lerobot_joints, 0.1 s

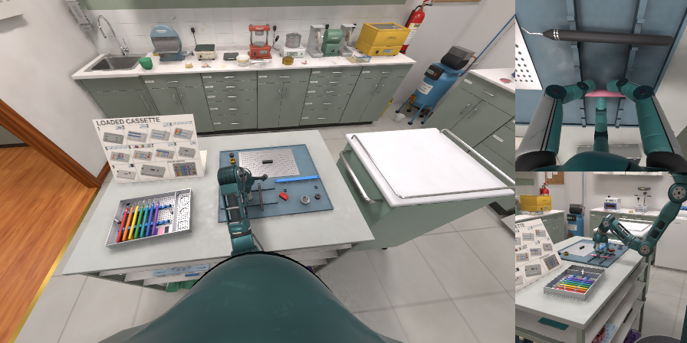R joints -16 18 110 -22 -94 -153, 500 78 31, 0 0 -100, -94 33 0, 20, tips 0 -20 152, 16 9 153, -14 8 154. Torso joints 664. Base. Camera 106 3 694, 63 2 -78, 3 -100 0
{"j1.pos": -16.0, "j2.pos": 18.3, "j3.pos": 110.4, "j4.pos": -21.9, "j5.pos": -93.8, "j6.pos": -153.0, "grip.pos": 13, "thumb_x.pos": 0.0, "thumb_y.pos": -19.6, "thumb_z.pos": 152.4, "index_x.pos": 16.4, "index_y.pos": 9.4, "index_z.pos": 152.7, "middle_x.pos": -13.7, "middle_y.pos": 7.9, "middle_z.pos": 153.8, "t1.pos": 664.2, "forward.pos": 0.0, "left.pos": 0.0, "turn_left.pos": 0.0}

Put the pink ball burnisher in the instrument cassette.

{"j1.pos": -16.0, "j2.pos": 18.9, "j3.pos": 111.1, "j4.pos": -21.9, "j5.pos": -95.1, "j6.pos": -153.5, "grip.pos": 12, "thumb_x.pos": 0.0, "thumb_y.pos": -19.1, "thumb_z.pos": 152.9, "index_x.pos": 16.4, "index_y.pos": 9.5, "index_z.pos": 152.7, "middle_x.pos": -11.0, "middle_y.pos": 6.1, "middle_z.pos": 153.3, "t1.pos": 664.3, "forward.pos": 0.0, "left.pos": 0.0, "turn_left.pos": 0.0}
